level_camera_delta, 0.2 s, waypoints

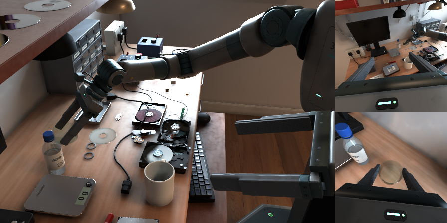R -339 614 814, -64 71 -31, -44 0 90, 82. L 107 314 373, -83 38 40, 42 -3 91, 128. Camera 658, 1 54 84, 100 -1 0

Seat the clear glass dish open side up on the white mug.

R538463477500490500490 L500500500500500500500
